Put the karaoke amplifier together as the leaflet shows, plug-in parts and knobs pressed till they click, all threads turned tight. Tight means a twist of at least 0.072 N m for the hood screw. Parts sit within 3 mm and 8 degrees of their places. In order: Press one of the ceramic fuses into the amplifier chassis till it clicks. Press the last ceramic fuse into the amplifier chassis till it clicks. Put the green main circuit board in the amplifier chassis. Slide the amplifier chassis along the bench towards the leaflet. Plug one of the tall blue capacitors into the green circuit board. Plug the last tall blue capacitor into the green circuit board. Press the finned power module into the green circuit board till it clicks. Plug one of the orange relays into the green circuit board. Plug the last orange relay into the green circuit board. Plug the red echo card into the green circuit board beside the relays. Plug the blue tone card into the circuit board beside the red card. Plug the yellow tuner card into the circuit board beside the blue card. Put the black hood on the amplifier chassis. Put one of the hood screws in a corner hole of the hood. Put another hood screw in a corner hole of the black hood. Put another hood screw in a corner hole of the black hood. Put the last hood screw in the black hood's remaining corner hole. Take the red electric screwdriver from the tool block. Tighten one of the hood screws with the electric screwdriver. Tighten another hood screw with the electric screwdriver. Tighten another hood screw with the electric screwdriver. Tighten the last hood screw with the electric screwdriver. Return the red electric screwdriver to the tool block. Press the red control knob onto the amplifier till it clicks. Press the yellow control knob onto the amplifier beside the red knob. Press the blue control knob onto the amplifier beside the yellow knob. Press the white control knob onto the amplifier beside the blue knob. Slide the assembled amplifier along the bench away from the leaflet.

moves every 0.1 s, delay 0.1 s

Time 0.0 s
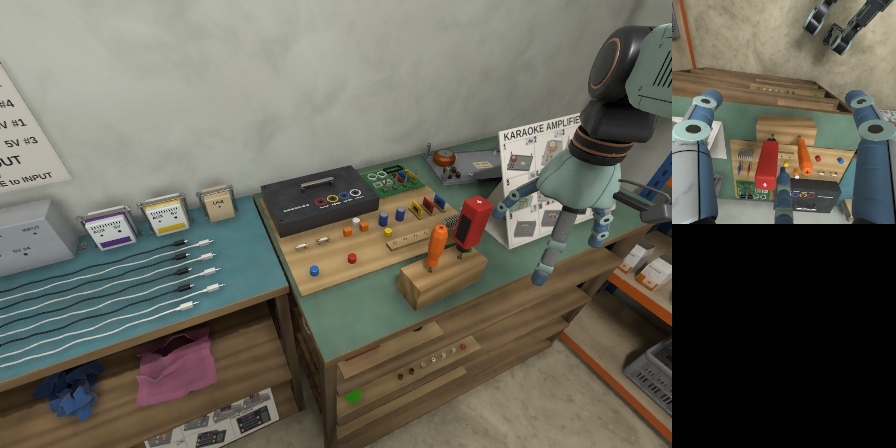C542 R583587343500600501400500498142t500418647i571541647m429541647e559516259

hold
R500498500
R500493500e500493499
R500486500e500486499
R500481500e501481499
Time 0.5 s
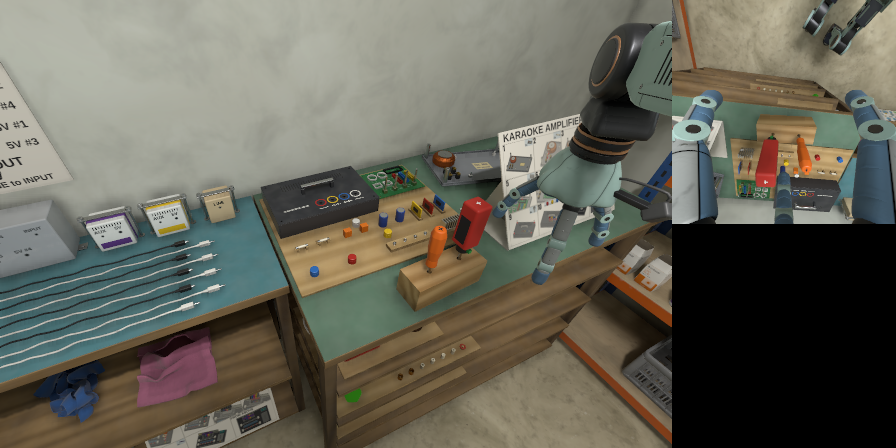C542 R583587344500600501400500498142t500418647i571541647m429541647e560516260

R500476500e501480499
R500475501e501480500
R500477501e500480500
R500479500e500480500
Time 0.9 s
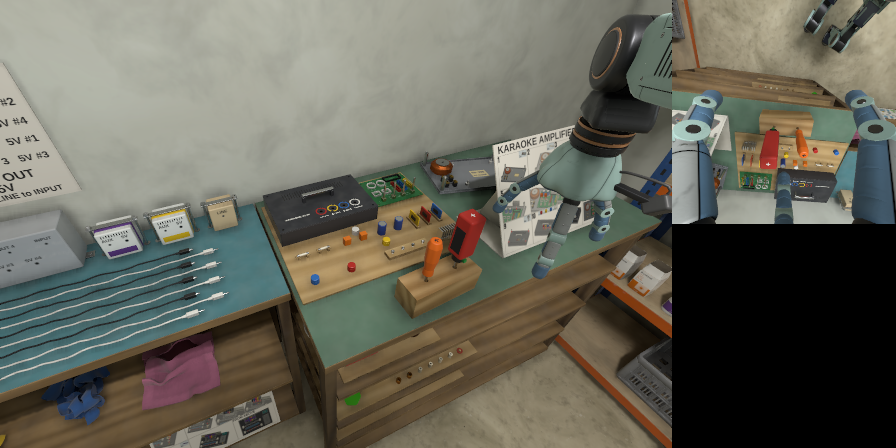C542 R583585345500600501400500498142t500418647i571541647m429541647e560516261

R500479500e500479499
R500480500e500479500
R500479501e500478500
R500478501e500477500
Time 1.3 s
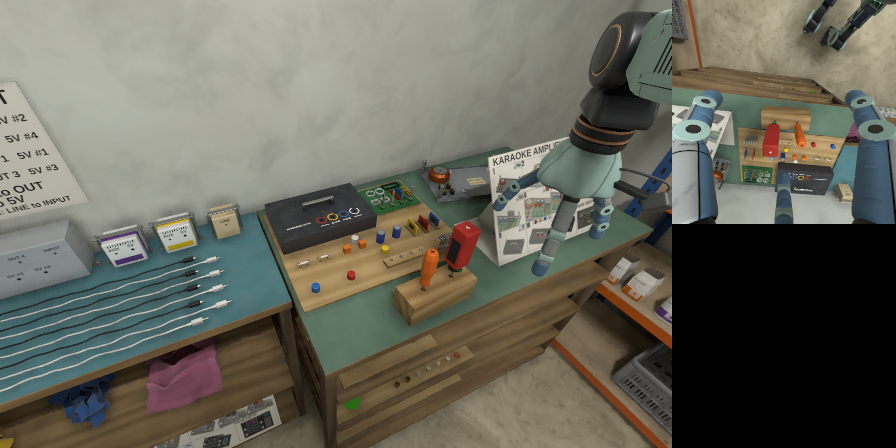C541 R582585345500600501400500498142t500418647i571541647m429541647e560515261

R500478500e500476499
R500478500501500500500e500476499
R500478500e500476499
R500481500500500500500e500476501
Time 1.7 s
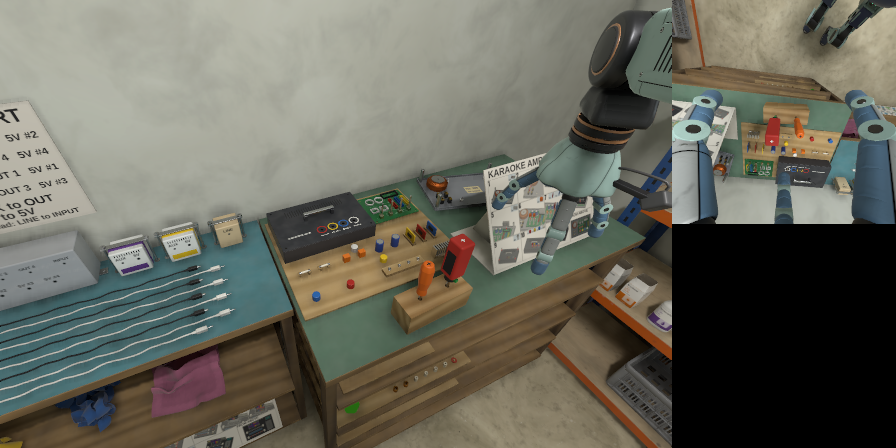C541 R582584346500600502400500498142t500418647i571541647m429541647e560514261

R500485500e501476502
R500491500e501478502
R500498499499500500500
hold
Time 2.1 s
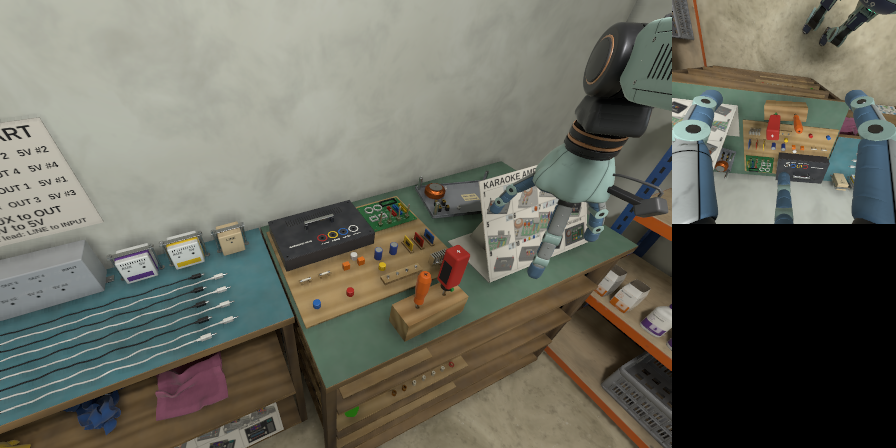C542 R583588346500600501400500498142t500418647i571541647m429541647e560514262

hold
hold
hold
hold
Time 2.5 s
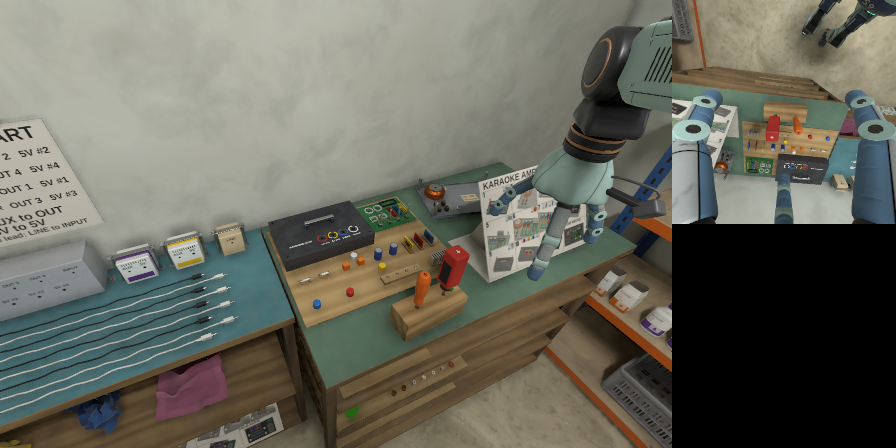C541 R583588346500600501400500498142t500418647i571541647m429541647e560514263

B502498501
B504494503
B507490505
B510486507
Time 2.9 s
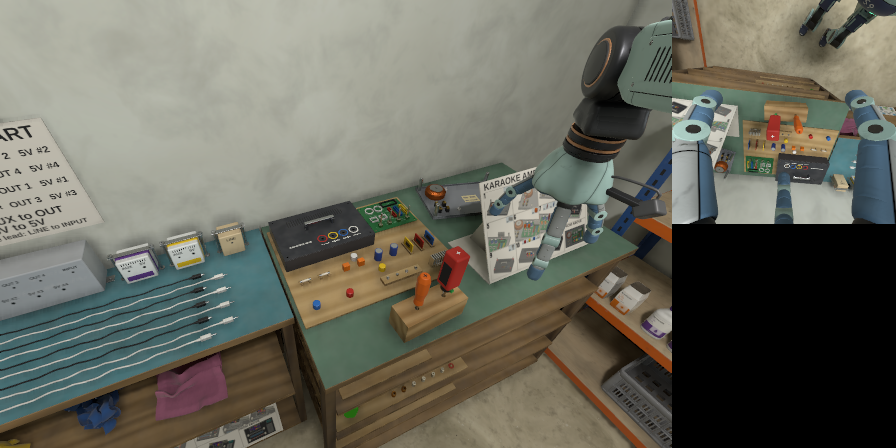C541 R583588346500600501400500498142t500418647i571541647m429541647e561514263

B513482509
B515478512
B518475513
B520472515
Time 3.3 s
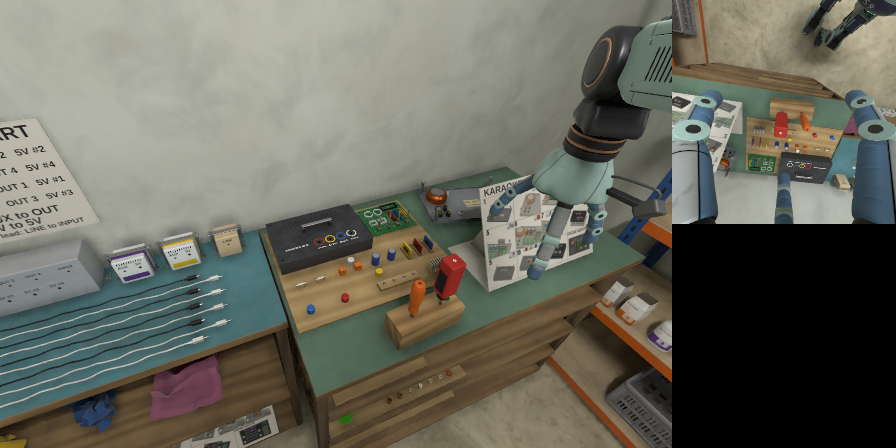C541 R583588346500600501400500498142t500418647i571541647m429541647e560514263

B522470516
B523467517
B525465518
B526465519
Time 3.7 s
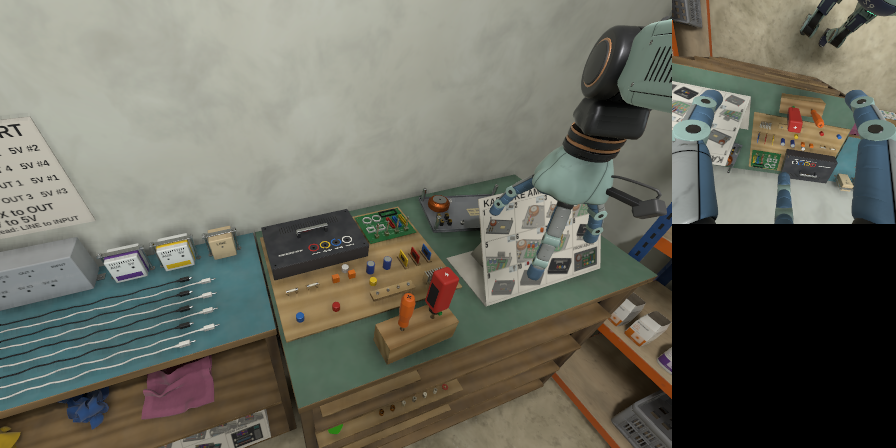C541 R583588346500600501400500498142t500418647i571541647m429541647e560514262

B527464519
R499500501 B526463519
B526463519
B526464519
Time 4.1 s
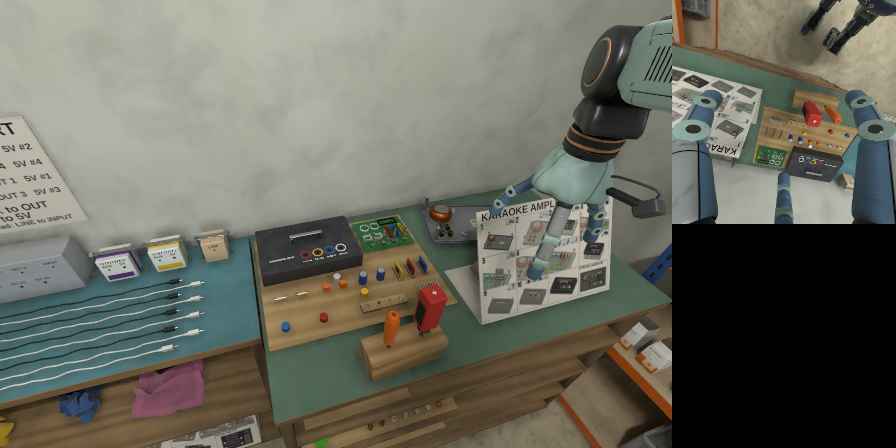C542 R582588346500600501400500498142t500418647i571541647m429541647e560514262

B525465519
B524467518
B523469516
B521471515
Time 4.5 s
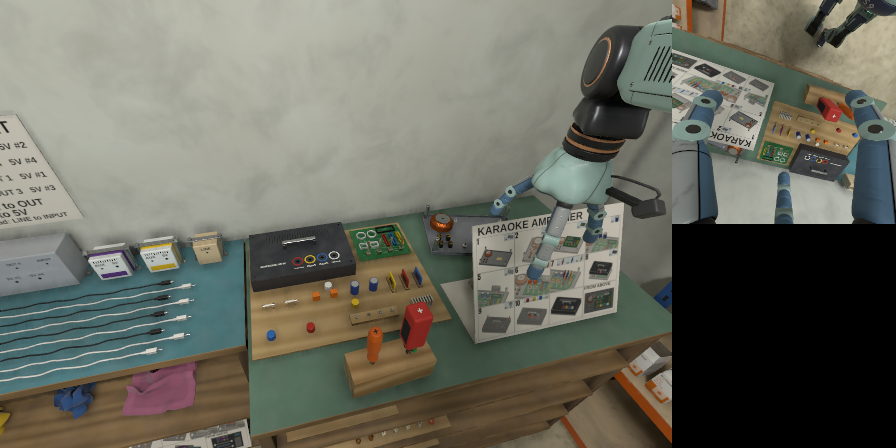C541 R582588346500600501400500498142t500418647i571541647m429541647e560514262

B518474514
B516476512
B514481510
B511485508
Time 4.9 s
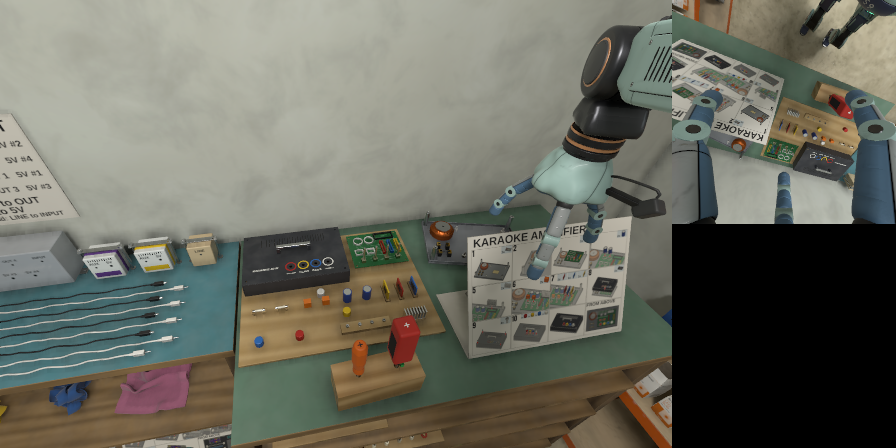C542 R582588346500600501400500498142t500418647i571541647m429541647e559514262

B508489506
B505492504
hold
hold
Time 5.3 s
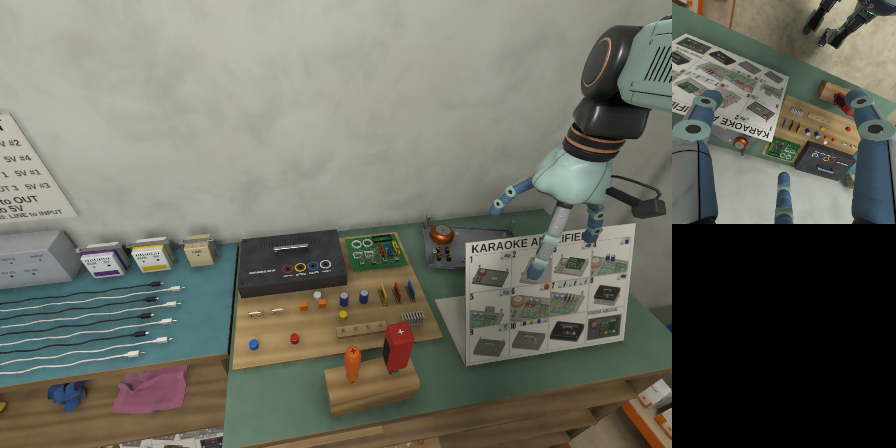C542 R582588346500600501400500498142t500418647i571541647m429541647e560514262

B501499500
B502498501
B502497502
B502497502
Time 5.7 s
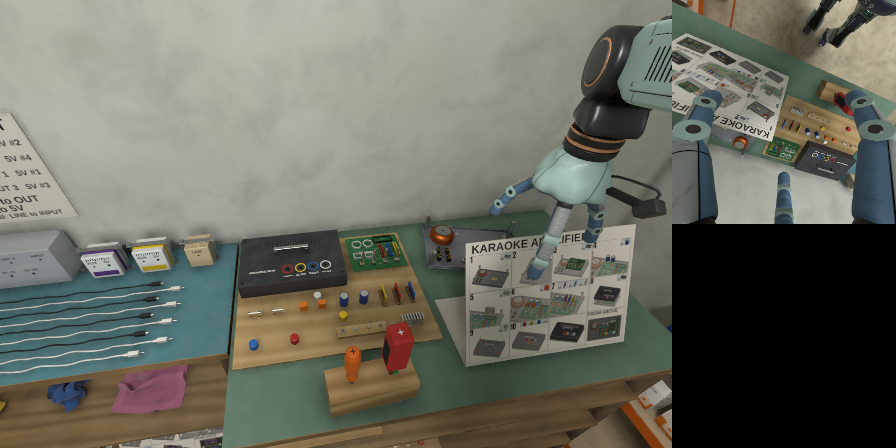C542 R582588346500600501400500498142t500418647i571541647m429541647e560514262

B503496502
B503495502
B504494503
B504494503
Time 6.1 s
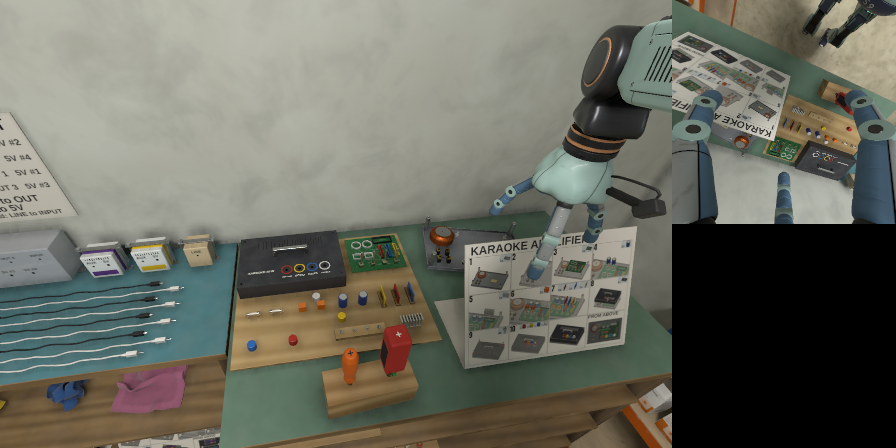C542 R582588346500600501400500498142t500418647i571541647m429541647e560514262

B505494503
B505493504
B505493504
B505492504
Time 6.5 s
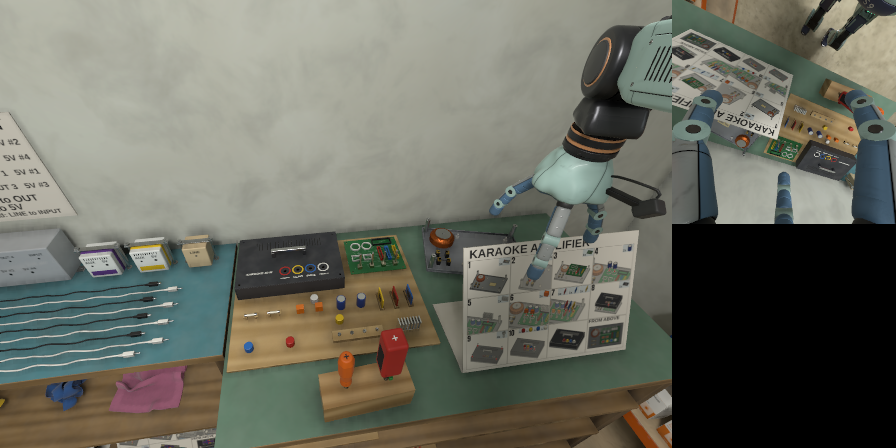C542 R582588346500600501400500498142t500418647i571541647m429541647e560514262

B506492504
B506492504
B506492504
B506491505
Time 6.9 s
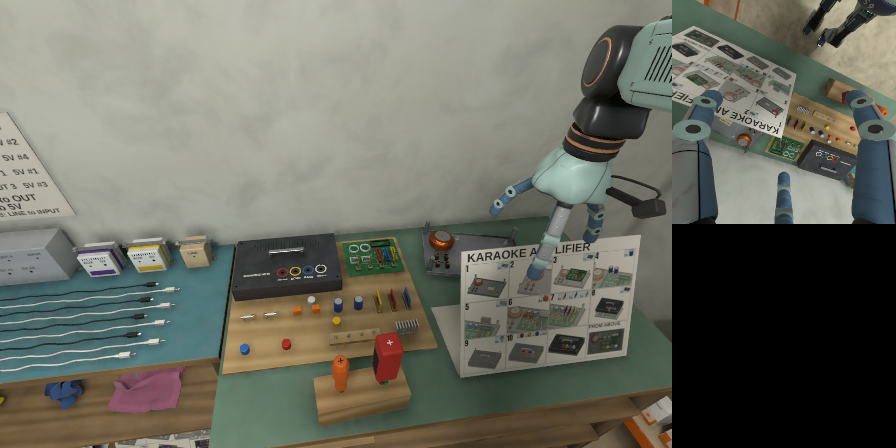C542 R582588346500600501400500498142t500418647i571541647m429541647e560514262

B506491505
B506491505
B506491504
B506491504
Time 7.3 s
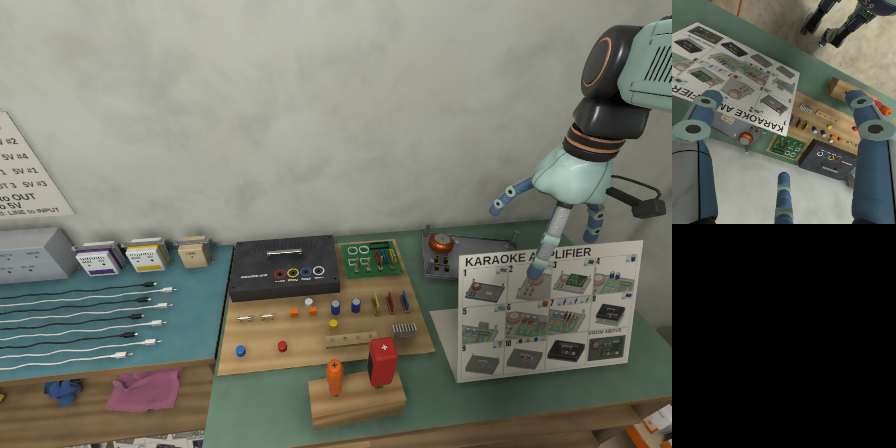C542 R582588346500600501400500498142t500418647i571541647m429541647e560514262

B506492504
B506492504
B506492504
B505493504
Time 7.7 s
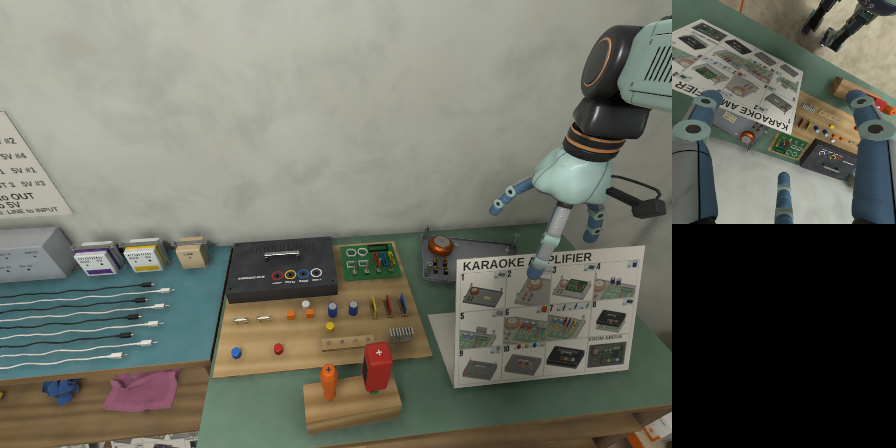C542 R582588346500600501400500498142t500418647i571541647m429541647e560514262

B504494504
B504494504
B504494503
B504494503
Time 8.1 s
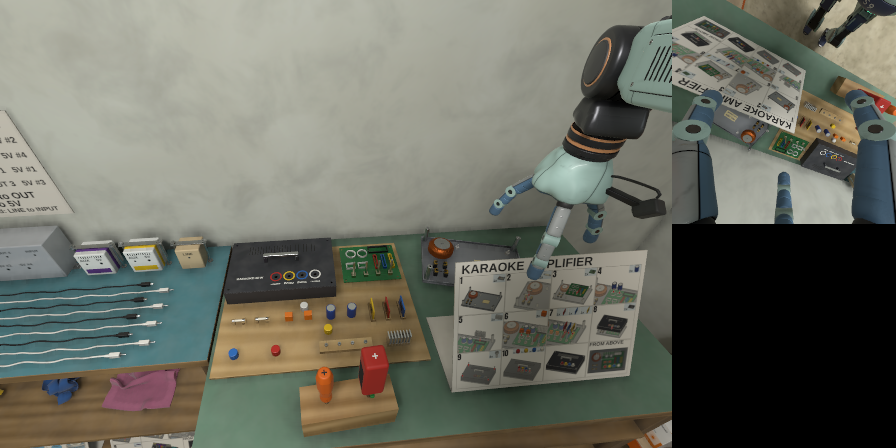C541 R582588346500600501400500498142t500418647i571541647m429541647e560514262

B503495502
B503496502
B502497502
B502498501
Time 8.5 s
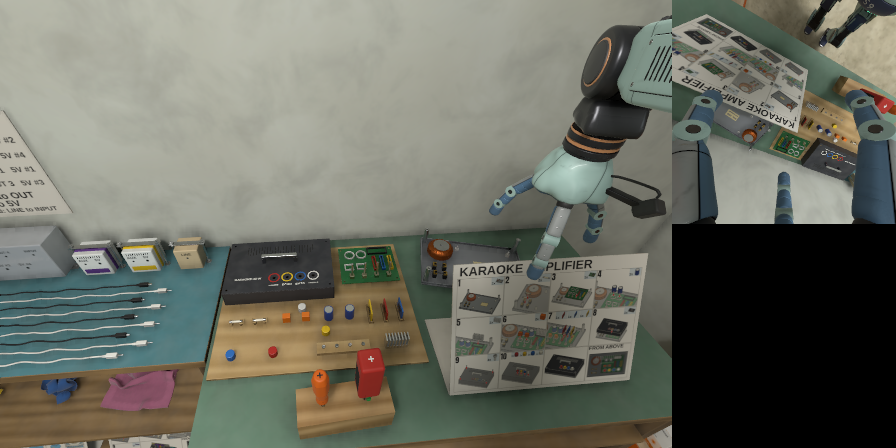C542 R582588346500600501400500498142t500418647i571541647m429541647e560514262

B501498501
hold
hold
hold
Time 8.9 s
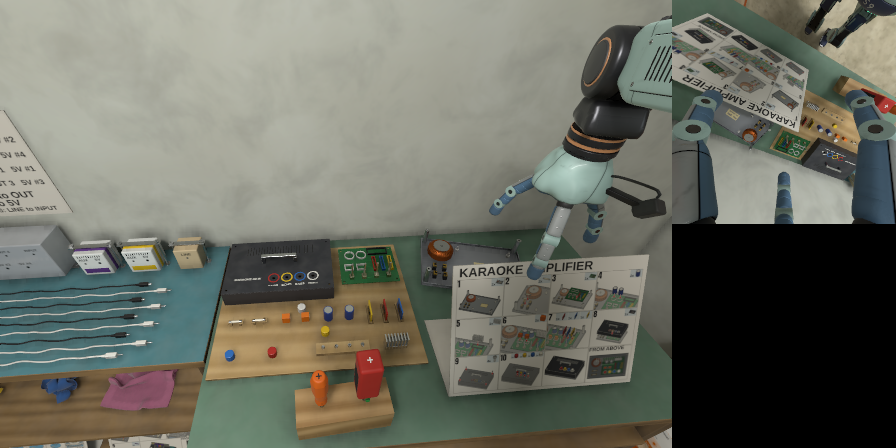C542 R582588346500600501400500498142t500418647i571541647m429541647e560514262

hold
hold
hold
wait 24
R491502502500503500500t500503500i497498500m503498500
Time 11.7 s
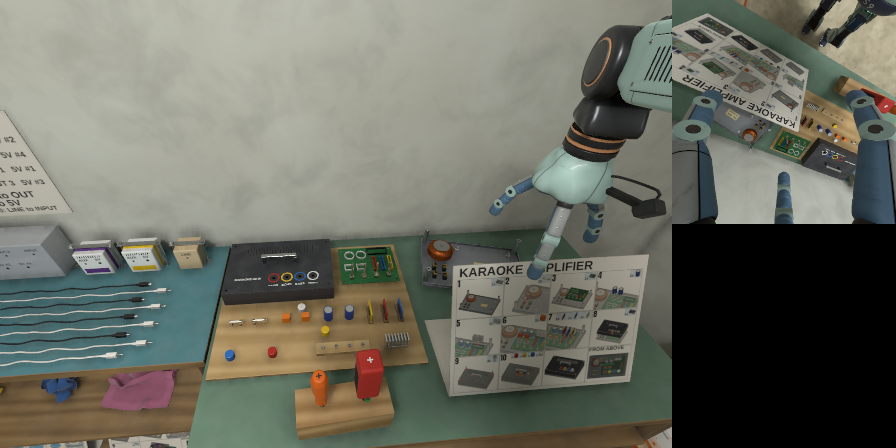C542 R582588346500600501400500498142t500418647i571541647m429541647e560514262

R480505504501507500500t500512500i490494500m510494500
R467508507501511500500i490494500m510494500
R457510509501514500500t500510499i491495499m509495499
R450513511502517501500t500507500i491495500m509495500
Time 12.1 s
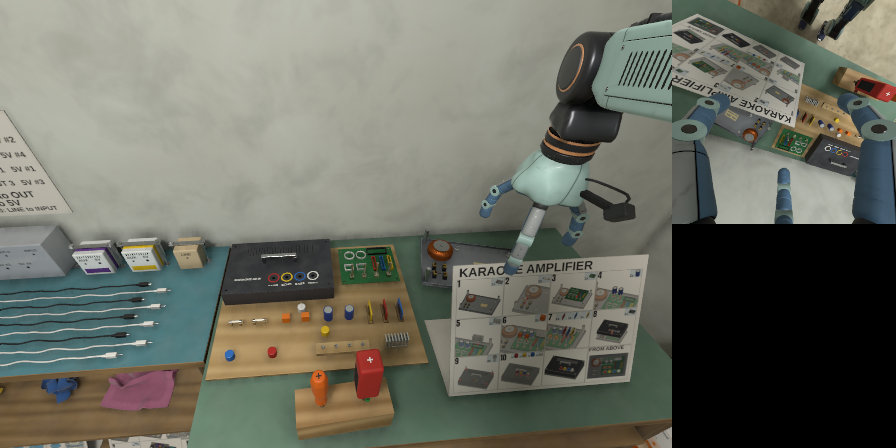C541 R572590349500600502401500511124t500429647i561535647m439535647e558514263

R445515512502519501500t500505500i490495500m510495500
R443516512502519501500t500505500i490494500m510494500
R443517512502519501500t500506500i490494500m510494500
R443518512503519502500t500508500i490494500m510494500
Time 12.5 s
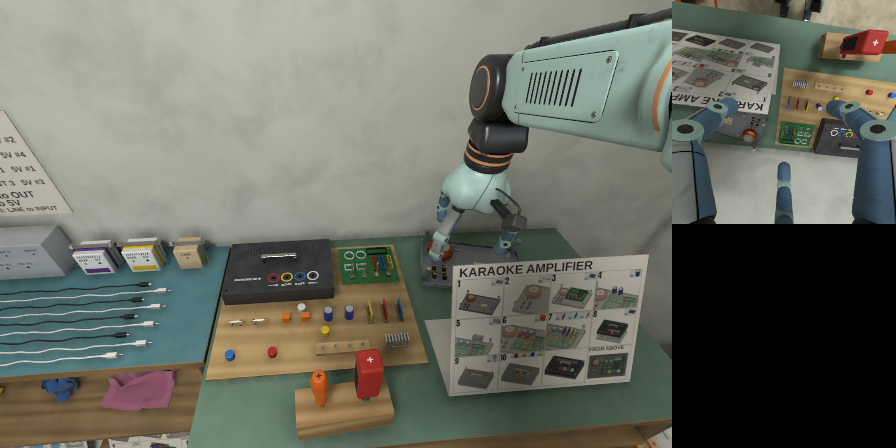C542 R547597353500600504408499538102t500437647i549529647m451529647e553515267

R444518512503519502500t500508500i490494500m510494500
R444518512502519502500t500509500i490494496m510494496
R444519512502518502500t500509500i490494491m510494491
R444521512502518503500t500509500i488494487m512494487
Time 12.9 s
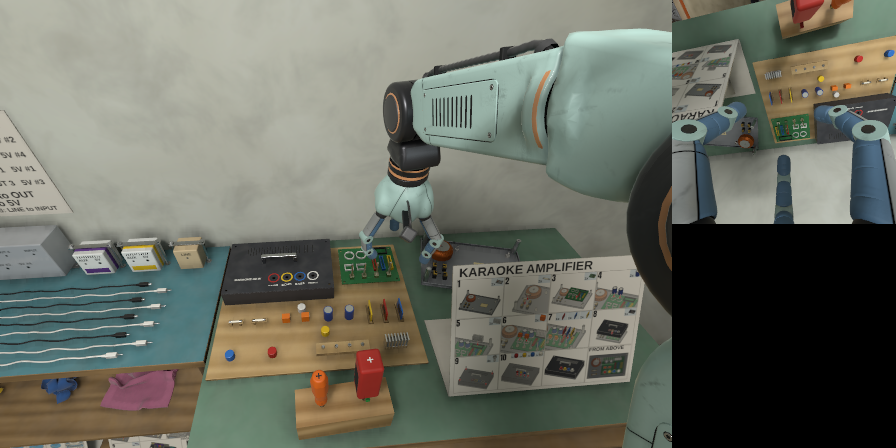C541 R523605358501600507422496563075t500447647i537521645m463521645e545519275

R444521512503519503500t500511495i490495490m510494490
R446522512503518503500t500512491i491495494m509495494
R446523513502518503500t500512488i491495498m509495498
R445525513502518503500t500513490i489493499m511494499
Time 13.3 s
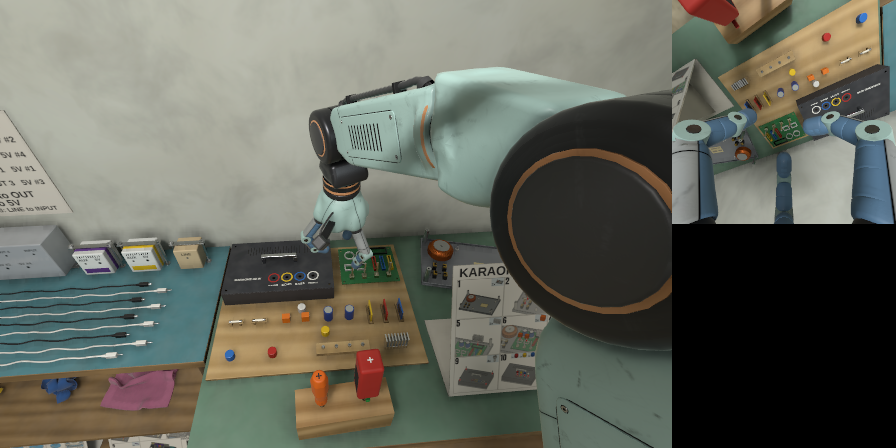C541 R498615363500599510443492582047t500462640i524514633m476514633e534527285

R447526512503518503500i496497500m505497500
R447528511503518503500t500507498i496497500m504497500
R448530512502517503500t500505500i497498500m503498500
R451533512502516503500t500504500
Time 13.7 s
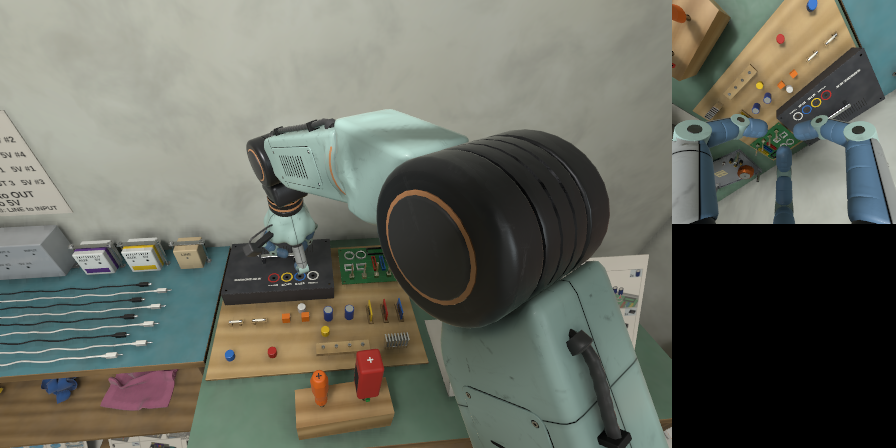C541 R474626368499599513468488594027t500474633i517510633m483510633e520539293

R455536511502515503500t500505500
R462538509502512502500t500506500
R471538507502509502500t500505500
R483532505502506502500t500501499i498499499m502499499
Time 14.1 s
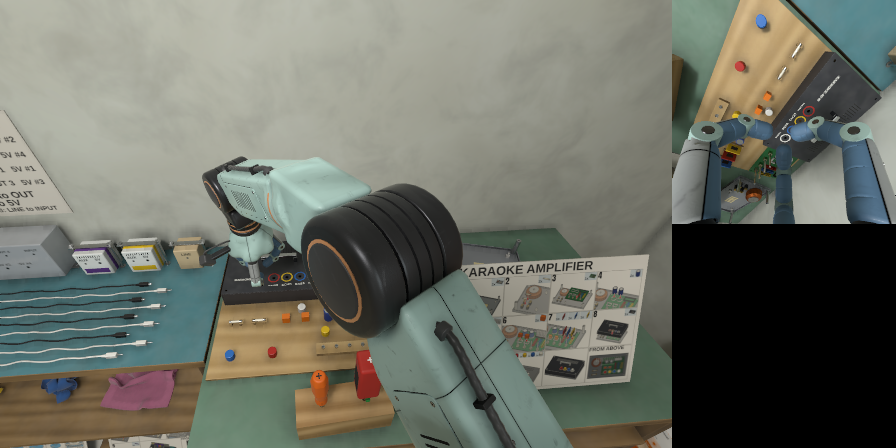C542 R455644372500599515490485598019t500481633i515508633m486508633e508555299

R493523503t500504497i493496495m507496495
R499512501t500502500i500501500m499500500
R500504500
hold
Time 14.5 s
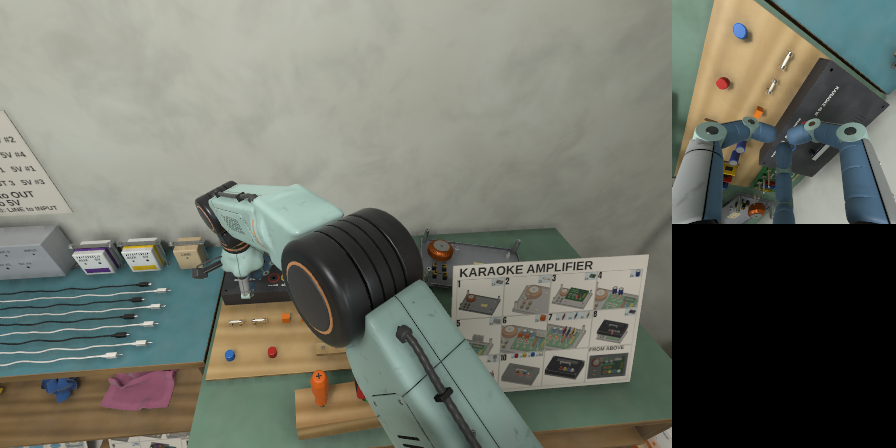C542 R453650373499599516492484598013t500483631i512507631m488507631e506559301

Ri502501501
R500501500
R501508499
R501518498
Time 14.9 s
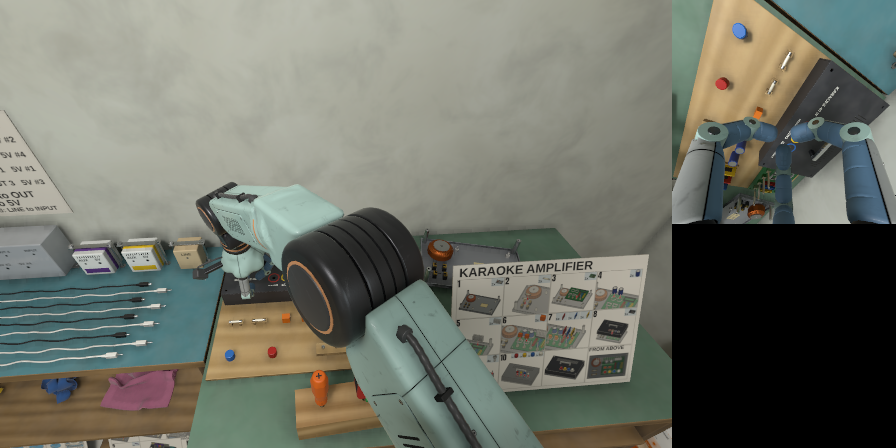C542 R453652373499599516492484598017t500483632i514509632m485508632e506559301

R501529497
R501538497
R501541497
R501539498
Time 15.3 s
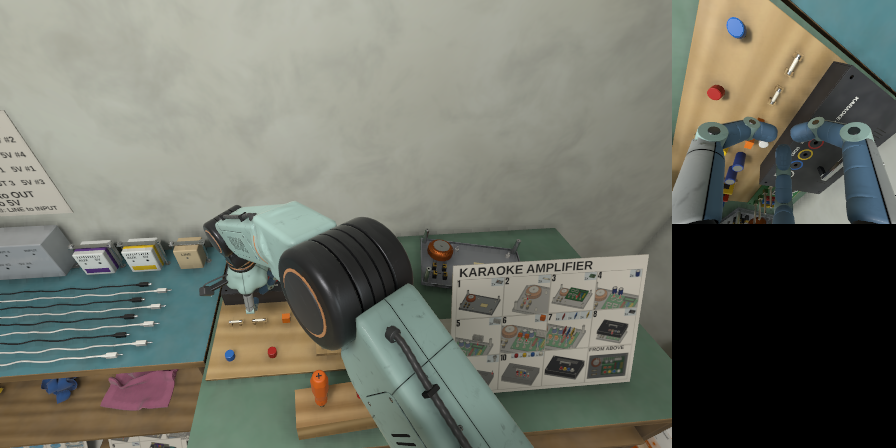C542 R453667371499599516492484598017t500483632i514509632m485508632e504565303

R501531499
R500521500
R500510500
hold
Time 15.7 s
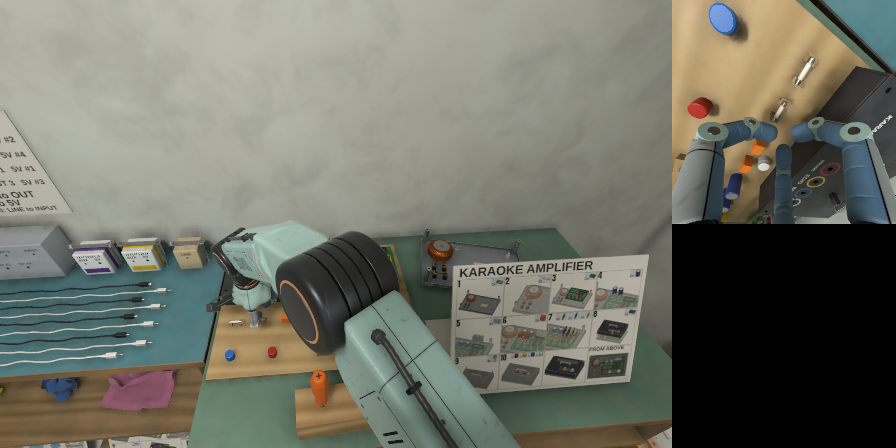C542 R453677371499599516492484598017t500483632i514509632m485508632e503570305

hold
hold
R497507499499501500500
R495514499
R495517499500501500500
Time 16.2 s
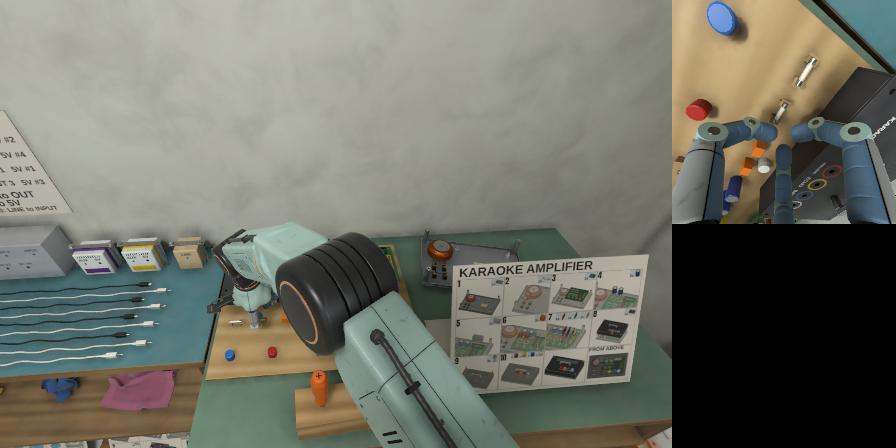C541 R452679371499599515493485599017t500483632i514509632m485508632e502573305

R497516500
R499513500
R500509500
R500504500
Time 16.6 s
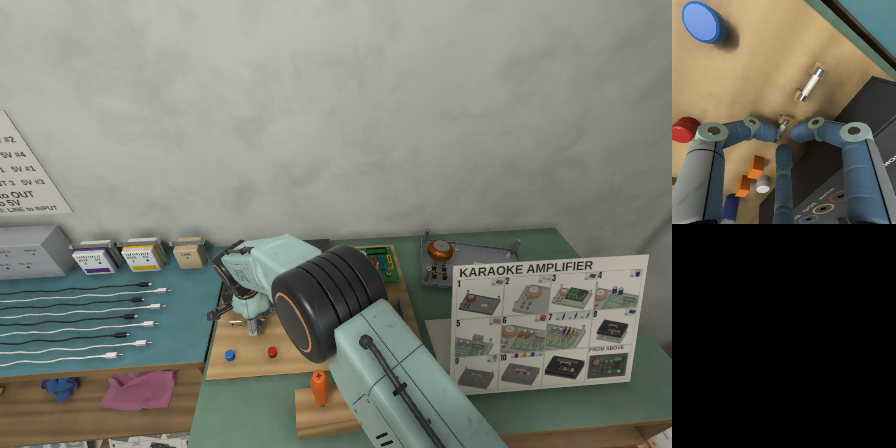C542 R451685371499599515494485599017t500483632i514509632m485508632e500577306

hold
hold
Rt500505500i496497500m504498500
hold
Rt500505500m504498500
